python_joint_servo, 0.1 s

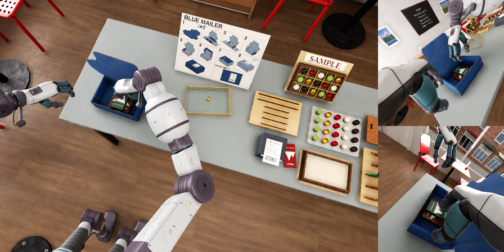R joints 70 23 -53 83 78 -76 -43, 728 26 922, -1 -1 -100, 4 100 -1, 68, tips 21 14 153, 30 102 155, 6 102 154. L joints 23 49 -6 122 55 -59 0, 623 286 971, 22 -13 -97, -84 48 -26, 45, tips 22 -25 153, 30 -90 154, 6 -91 154. Torso joints 519. Base. Camera 375 -343 1936, 29 6 -96, 29 -96 2
right.servo_j([1.218, 0.401, -0.928, 1.449, 1.356, -1.319, -0.757])
right.gripper.move(0.068)
right.move_thumb(0.021, 0.014, 0.153)
right.move_index(0.030, 0.102, 0.155)
right.move_middle(0.006, 0.102, 0.154)
left.servo_j([0.393, 0.859, -0.107, 2.130, 0.952, -1.025, -0.009])
left.gripper.move(0.045)
left.move_thumb(0.022, -0.025, 0.153)
left.move_index(0.030, -0.090, 0.154)
left.move_middle(0.006, -0.091, 0.154)
torso.move(0.519)
base.move(0.000, 0.000, 0.000)

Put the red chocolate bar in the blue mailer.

right.servo_j([1.221, 0.397, -0.930, 1.447, 1.353, -1.320, -0.753])
right.move_thumb(0.022, 0.014, 0.153)
right.move_index(0.029, 0.103, 0.155)
left.servo_j([0.389, 0.861, -0.102, 2.126, 0.960, -1.020, -0.014])
base.move(0.000, -0.015, 0.000)
